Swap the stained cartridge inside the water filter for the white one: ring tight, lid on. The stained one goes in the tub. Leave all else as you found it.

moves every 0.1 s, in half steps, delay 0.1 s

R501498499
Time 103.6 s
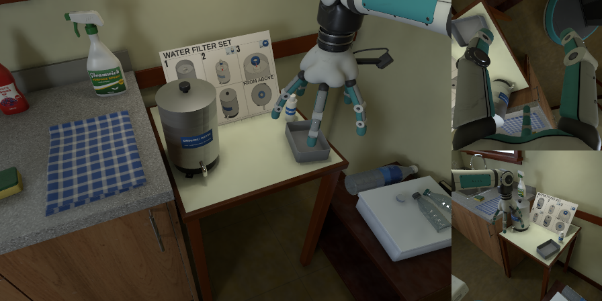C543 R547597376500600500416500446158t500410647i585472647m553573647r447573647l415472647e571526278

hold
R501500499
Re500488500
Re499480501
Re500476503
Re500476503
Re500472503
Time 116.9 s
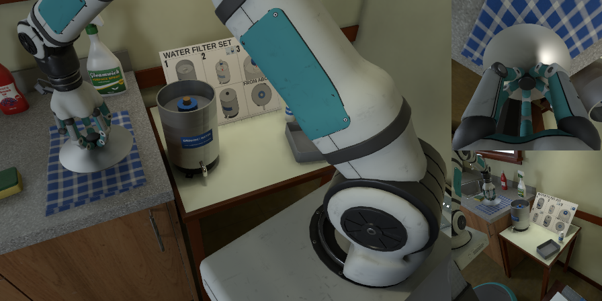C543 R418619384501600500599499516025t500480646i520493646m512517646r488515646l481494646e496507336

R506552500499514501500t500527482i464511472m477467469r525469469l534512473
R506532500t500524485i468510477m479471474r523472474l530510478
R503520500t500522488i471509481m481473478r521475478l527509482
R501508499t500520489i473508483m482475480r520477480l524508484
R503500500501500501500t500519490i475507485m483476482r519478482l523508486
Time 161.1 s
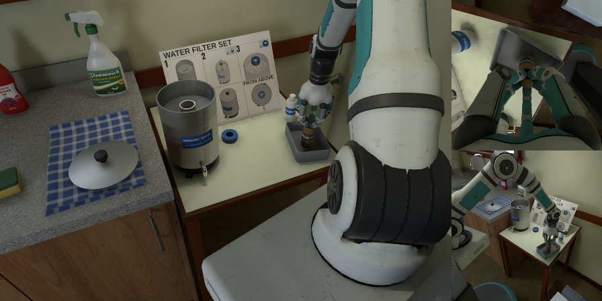C543 R565655443500600499465499406015t500485646i515495646m509513646r491513646l486496646e556518374

R500502497t501513493i479506487m487481486r513485488l519506488
Rt501512493i481505488m489483488r512486490l517505489
R500502497t500509495i486504492m492487492r509490493l513504492
R500500497t500503499i495501498m497495498r503496498l505501498
Rt500499500i500501500m500501500r500500499l501500500
R500500497i500500499r500501500l499500500
Ri500500499m500500499
Rt500499499i500500499m500500499r500500499
Rt500497499i502499499m502502499r499502499l498499499
Rt500493500i507497500m505506500r496506500l493498500
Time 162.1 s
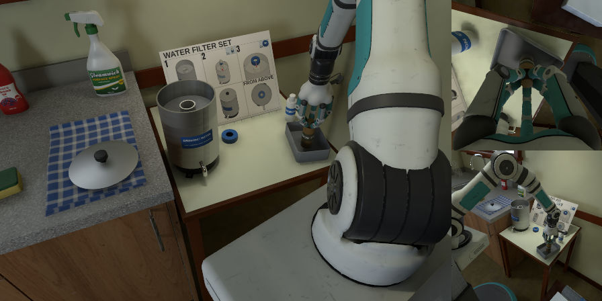C543 R565655443500600500465500406020t500482646i517495646m510515647r490515646l483495647e556518374

Rt500492501i510496500m506508500r494508500l490497500
Ri507498501m504505501r496505501l493498501
Ri503499500m502502500l497499500
R500492497i501500500m501501500r499501500l499499500
R500478497t500499500
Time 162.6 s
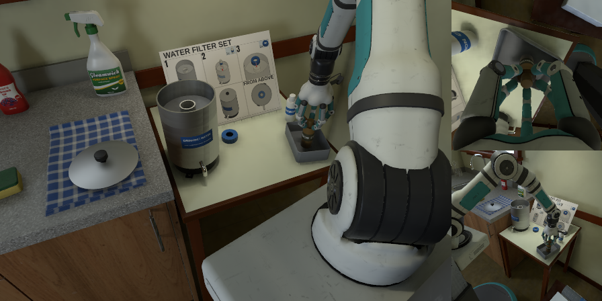C543 R565655443500600500465499406037t500474647i525492646m515521647r485521647l475492646e556518374

R500458503
R497434514
R492436535
R485464569
R480494590
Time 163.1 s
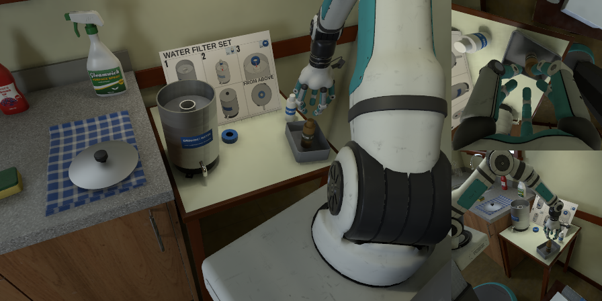C543 R564643448500600500465500406038t500473647i526492646m516522647r484522646l475491646e555514370

R478506600
R479506598
R480506593
R482504577
R488502555
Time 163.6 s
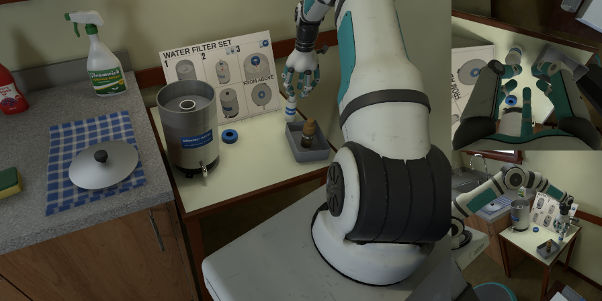C543 R558645474500600499465499406038t500473647i526492646m516522647r484522646l475491646e553533383

R493500531
R497498511
hold
hold
hold
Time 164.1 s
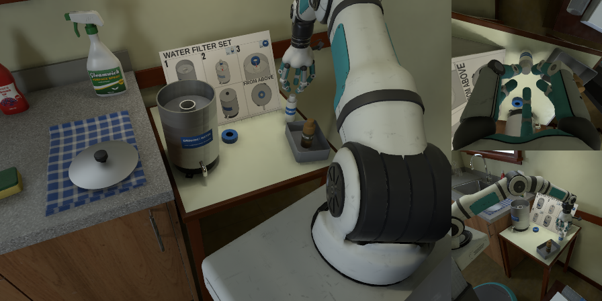C543 R557645480500600499465499406038t500473647i526492646m516522647r484522646l475491646e552541387

R499510499
R497524500
R496536498
R496540498t500503499i499500500m499499500r500499500l501501500
R499536499t500506499i496501500m497496500r502497500l504502500
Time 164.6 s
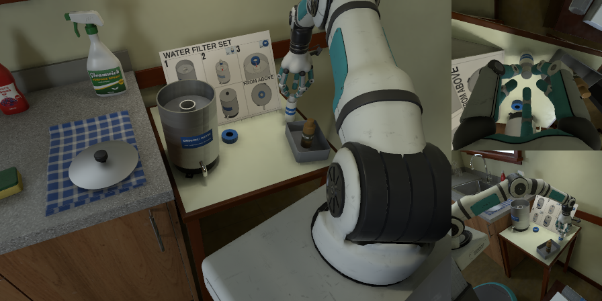C543 R557651480500600499465499406038t500473647i526492646m516522647r484522646l475491646e552544388

R500528497t500506500
R500514497i496502500m497496500r502497500l504501500
Rt500504500i496502500m497496500r503497500l505501500
Rt500505500i496502500m497496500r502497500
Rt500505500i495501500m497496500r503497500l505502500
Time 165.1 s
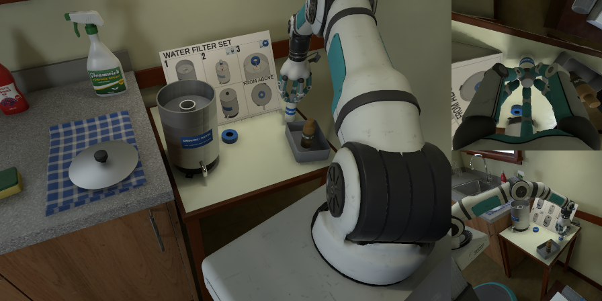C543 R556656481500600499465499406026t500480647i521494647m512517647r487518646l480493647e552548390

Rt500505500i495501500m497496500r502496500l505502500
Rt500500499i495501500m499499500r502496500l505502500
Rt500499499i497501500r503496500l505502500
Ri500500499r503496500l501500499
R500496497t500513494i483505490m489485490r509487491l516505490
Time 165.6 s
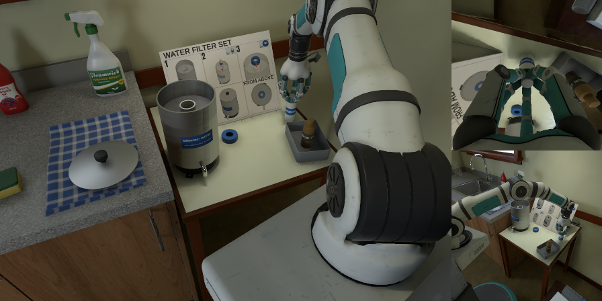C543 R556656481500600500465499406020t500482646i517494648m511515648r490514647l485495648e552548389

R500482497t500522488i471509479m482474479r516478480l528509479
R501460499501502499500t500523486i468511477m480473477r518476477l530511477
R500426500501504499500t500522486i470510477
R499400499500506500500t500523485i468510476m481472475r518475477l530511476
R500386497t500526482i465511471m479469470r521473472l534511471
